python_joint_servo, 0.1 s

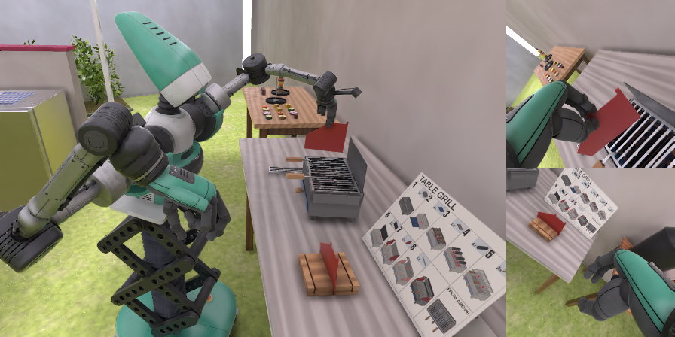R joints 141 102 -87 107 -73 100 167, 345 -457 365, 0 0 -100, 91 42 0, 32, tips 15 23 124, 24 71 126, 6 71 125, -10 41 66, -21 40 60. L joints 143 45 -126 93 80 -109 116, 530 359 306, 2 13 -99, -10 -99 -13, 0, tips 15 -41 123, 22 -53 125, 7 -50 124, -10 -43 56, -22 -42 51. Torso joints 225. Base. Camera 543 -854 709, -22 86 -45, 97 26 2
right.servo_j([2.468, 1.779, -1.512, 1.863, -1.282, 1.744, 2.918])
right.gripper.move(0.032)
right.move_thumb(0.015, 0.023, 0.124)
right.move_index(0.024, 0.071, 0.126)
right.move_middle(0.006, 0.071, 0.125)
right.move_ring(-0.010, 0.041, 0.066)
right.move_little(-0.021, 0.040, 0.060)
left.servo_j([2.492, 0.788, -2.198, 1.620, 1.397, -1.906, 2.021])
left.gripper.move(0.000)
left.move_thumb(0.015, -0.041, 0.123)
left.move_index(0.022, -0.053, 0.125)
left.move_middle(0.007, -0.050, 0.124)
left.move_ring(-0.010, -0.043, 0.056)
left.move_little(-0.022, -0.042, 0.051)
torso.move(0.225)
base.move(0.000, 0.000, 0.000)

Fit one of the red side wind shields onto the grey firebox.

right.servo_j([2.468, 1.780, -1.511, 1.862, -1.282, 1.745, 2.918])
right.move_middle(0.006, 0.070, 0.125)
right.move_ring(-0.010, 0.041, 0.065)
left.servo_j([2.461, 0.826, -2.228, 1.553, 1.355, -1.911, 2.030])
left.move_thumb(0.018, -0.074, 0.105)
left.move_index(0.019, -0.035, 0.117)
left.move_middle(0.004, -0.032, 0.113)
left.move_ring(-0.011, -0.042, 0.056)
left.move_little(-0.021, -0.041, 0.052)
